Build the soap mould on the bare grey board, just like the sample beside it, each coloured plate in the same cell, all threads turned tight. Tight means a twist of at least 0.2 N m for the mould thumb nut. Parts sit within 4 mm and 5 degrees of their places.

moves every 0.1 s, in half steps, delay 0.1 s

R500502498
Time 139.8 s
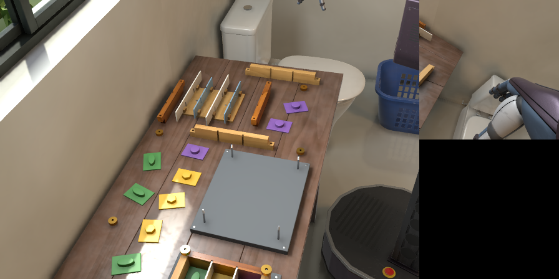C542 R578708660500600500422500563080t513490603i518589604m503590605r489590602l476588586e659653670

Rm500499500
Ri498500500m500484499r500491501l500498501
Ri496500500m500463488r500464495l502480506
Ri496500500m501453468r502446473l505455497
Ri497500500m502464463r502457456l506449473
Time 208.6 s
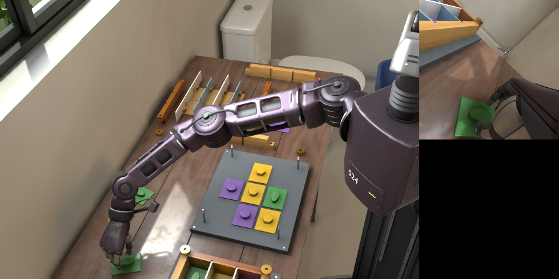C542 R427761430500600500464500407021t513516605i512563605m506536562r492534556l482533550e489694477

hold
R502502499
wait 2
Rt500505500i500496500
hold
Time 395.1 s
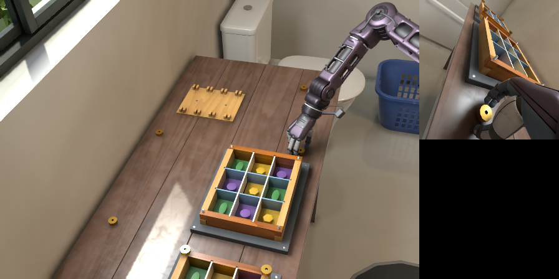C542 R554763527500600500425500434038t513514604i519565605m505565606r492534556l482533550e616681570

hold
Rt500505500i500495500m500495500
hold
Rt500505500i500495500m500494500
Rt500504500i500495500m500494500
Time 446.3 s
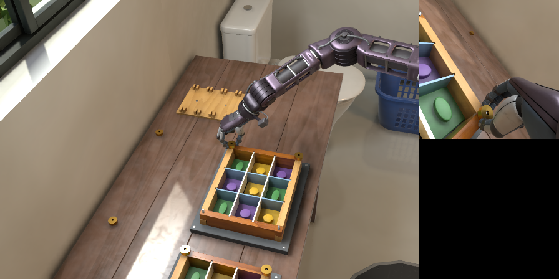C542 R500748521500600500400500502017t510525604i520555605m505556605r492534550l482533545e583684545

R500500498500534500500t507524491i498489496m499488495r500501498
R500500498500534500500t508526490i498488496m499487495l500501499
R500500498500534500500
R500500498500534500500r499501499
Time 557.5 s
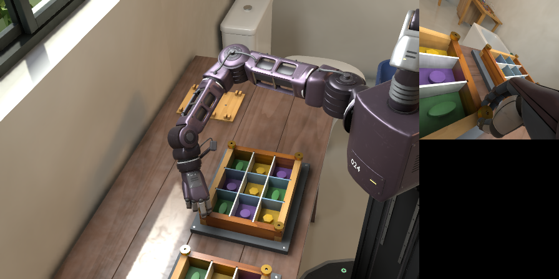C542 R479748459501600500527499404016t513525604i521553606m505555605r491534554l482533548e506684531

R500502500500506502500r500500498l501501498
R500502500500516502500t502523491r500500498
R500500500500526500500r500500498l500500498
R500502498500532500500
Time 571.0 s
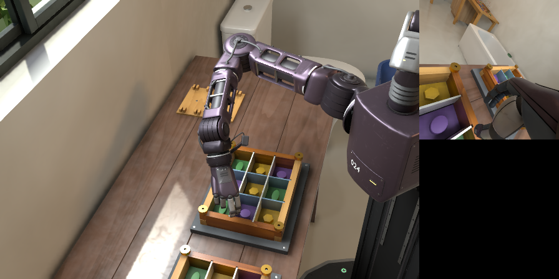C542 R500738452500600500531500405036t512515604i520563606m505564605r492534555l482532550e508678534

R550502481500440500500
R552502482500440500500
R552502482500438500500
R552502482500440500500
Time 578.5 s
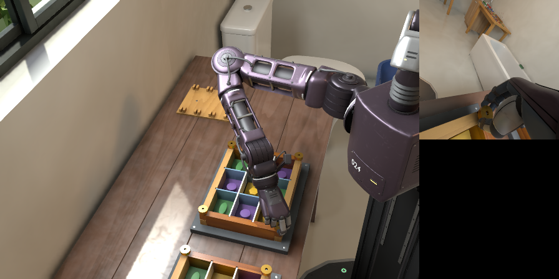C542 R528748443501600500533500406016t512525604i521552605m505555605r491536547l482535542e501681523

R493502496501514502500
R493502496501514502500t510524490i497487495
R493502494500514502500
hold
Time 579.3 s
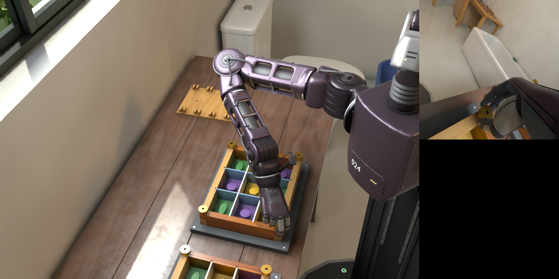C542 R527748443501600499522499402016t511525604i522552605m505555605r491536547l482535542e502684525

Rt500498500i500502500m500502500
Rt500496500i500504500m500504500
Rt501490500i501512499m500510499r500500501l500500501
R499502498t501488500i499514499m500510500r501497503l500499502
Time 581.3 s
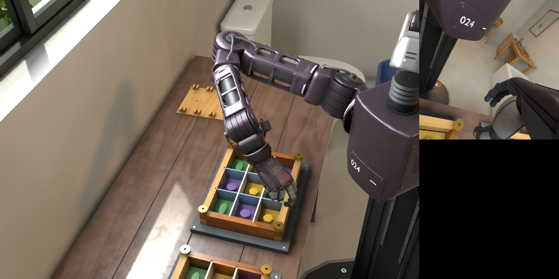C542 R526718442500600500576500435042t512512604i520567605m505566605r492534556l482533549e502667520

hold
R502502499500500500500
hold
hold
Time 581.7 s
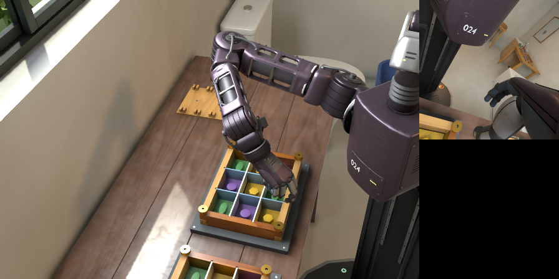C542 R527716442501600500579500439042t512512604i520567605m505566605r492534556l482533550e501667519

hold
hold
hold
hold
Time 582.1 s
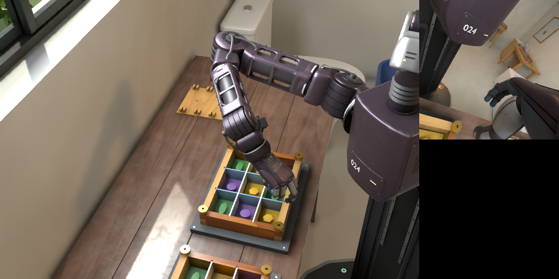C542 R527716442501600500579499439042t512512604i520567605m505566605r492534556l482533550e501667519

hold
hold
hold
hold
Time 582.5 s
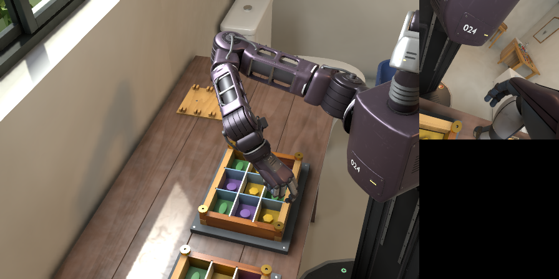C542 R527716442501600500579500439042t512512604i520567605m505566605r492534556l482533550e501667519

done
